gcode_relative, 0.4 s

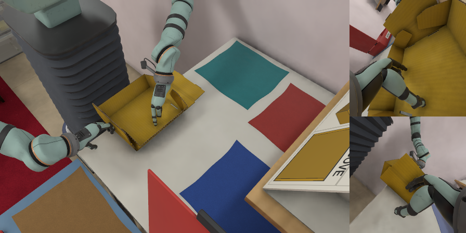R 440 -184 51, -1 36 -93, 2 93 36, 53, tips 13 7 105, 18 72 105, 4 73 105. L 470 22 12, 0 -1 -100, -57 82 -1, 57, tips 14 9 102, 13 -85 105, 5 -37 63. Base. Camera 915 -334 780, -42 41 -81, 71 71 -1

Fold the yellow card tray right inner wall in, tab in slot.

T1 G91 G1 X0.0 Y20.4 Z17.6 A4.1 B-0.4 C-0.1 S14.4
T1 M100 (thumb) 2.2 28.3 -5.2
T1 M100 (index) 0.3 -18.1 -2.0
T1 M100 (middle) 0.0 -9.9 -1.5
T2 G91 G1 X0.0 Y0.0 Z0.0 A0.0 B0.0 C0.0 S42.4
